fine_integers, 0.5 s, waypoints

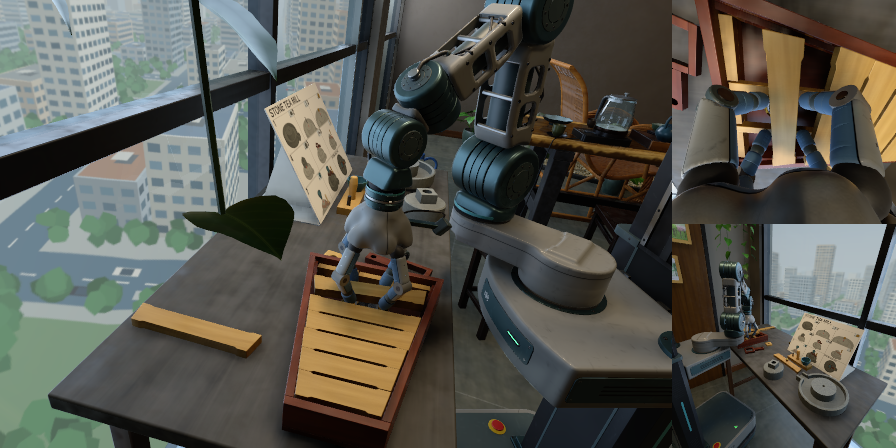R 398 0 62, 0 0 -100, 83 56 0, 60, tips 0 -40 156, 40 0 157, 0 40 157, -40 0 157. Base. Camera 540 571 482, -11 -88 -46, -99 8 10
39834,-27,6236,14758,27691,30,6038,0,-3984,15648,3980,0,15684,0,3954,15710,-3979,0,15717,0,0,0

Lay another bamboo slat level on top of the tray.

39809,-75,6621,14904,27982,2038,6341,0,-4044,15655,4135,0,15676,0,4101,15705,-4126,0,15712,1,1,-1
